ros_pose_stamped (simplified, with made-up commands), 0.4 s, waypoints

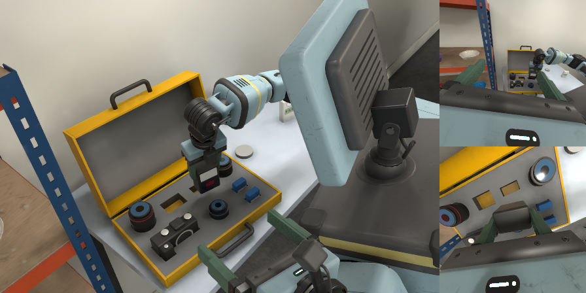R 508 -78 156, 17 -11 -98, -50 -86 1, 65. L 178 300 488, 91 -40 -9, -41 -90 -17, 110. Base. Camera -10 612 961, 42 -63 -65, -87 -49 -8
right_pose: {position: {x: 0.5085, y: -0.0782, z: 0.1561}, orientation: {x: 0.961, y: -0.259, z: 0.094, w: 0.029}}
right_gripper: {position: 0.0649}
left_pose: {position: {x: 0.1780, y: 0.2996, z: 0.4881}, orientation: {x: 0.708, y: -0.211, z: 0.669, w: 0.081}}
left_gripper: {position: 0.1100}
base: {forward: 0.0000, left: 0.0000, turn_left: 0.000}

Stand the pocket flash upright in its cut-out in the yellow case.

right_pose: {position: {x: 0.5783, y: -0.0265, z: 0.1425}, orientation: {x: 0.977, y: -0.188, z: 0.098, w: 0.019}}
right_gripper: {position: 0.0549}
left_pose: {position: {x: 0.1775, y: 0.2995, z: 0.4884}, orientation: {x: 0.708, y: -0.212, z: 0.669, w: 0.081}}
base: {forward: 0.0000, left: -0.0001, turn_left: 0.000}
